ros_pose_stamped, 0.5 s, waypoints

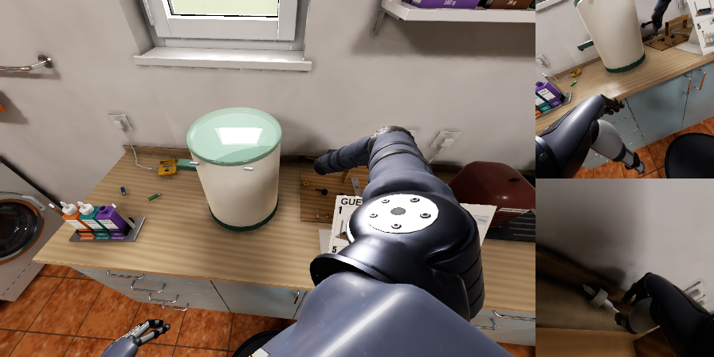R 414 -767 44, 0 -43 -91, 30 -86 40, 8, tips 15 30 125, 15 63 125, 7 43 74, -10 40 67, -22 39 59. L 303 120 86, -18 -29 -94, -66 74 -10, 96, tips 15 12 123, 21 -106 124, 4 -106 125, -13 -107 122, -28 -104 102. Base. Head -44 47. Camera 108 -55 716, 49 -47 -73, -69 -72 0
right_pose: {position: {x: 0.4136, y: -0.7674, z: 0.0438}, orientation: {x: 0.965, y: 0.148, z: -0.035, w: 0.215}}
right_gripper: {position: 0.0081}
right_thumb: {thumb_x: 0.0151, thumb_y: 0.0302, thumb_z: 0.1246}
right_index: {index_x: 0.0154, index_y: 0.0634, index_z: 0.1250}
right_middle: {middle_x: 0.0065, middle_y: 0.0434, middle_z: 0.0744}
right_ring: {ring_x: -0.0100, ring_y: 0.0402, ring_z: 0.0666}
right_little: {little_x: -0.0215, little_y: 0.0394, little_z: 0.0594}
left_pose: {position: {x: 0.3025, y: 0.1203, z: 0.0863}, orientation: {x: 0.344, y: -0.923, z: 0.106, w: 0.134}}
left_gripper: {position: 0.0960}
left_thumb: {thumb_x: 0.0150, thumb_y: 0.0120, thumb_z: 0.1231}
left_index: {index_x: 0.0211, index_y: -0.1057, index_z: 0.1242}
left_middle: {middle_x: 0.0040, middle_y: -0.1062, middle_z: 0.1253}
left_ring: {ring_x: -0.0125, ring_y: -0.1069, ring_z: 0.1215}
left_little: {little_x: -0.0281, little_y: -0.1044, little_z: 0.1022}
base: {forward: 0.0000, left: 0.0000, turn_left: 0.000}
head: {pan: -0.766, tilt: 0.821}

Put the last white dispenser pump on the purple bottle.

right_pose: {position: {x: 0.4142, y: -0.7786, z: 0.0205}, orientation: {x: 0.965, y: 0.148, z: -0.033, w: 0.215}}
right_gripper: {position: 0.0080}
right_thumb: {thumb_x: 0.0152, thumb_y: 0.0304, thumb_z: 0.1239}
right_index: {index_x: 0.0153, index_y: 0.0635, index_z: 0.1251}
right_middle: {middle_x: 0.0065, middle_y: 0.0433, middle_z: 0.0745}
right_ring: {ring_x: -0.0100, ring_y: 0.0402, ring_z: 0.0667}
right_little: {little_x: -0.0214, little_y: 0.0394, little_z: 0.0594}
left_pose: {position: {x: 0.3024, y: 0.1202, z: 0.0863}, orientation: {x: 0.344, y: -0.923, z: 0.106, w: 0.135}}
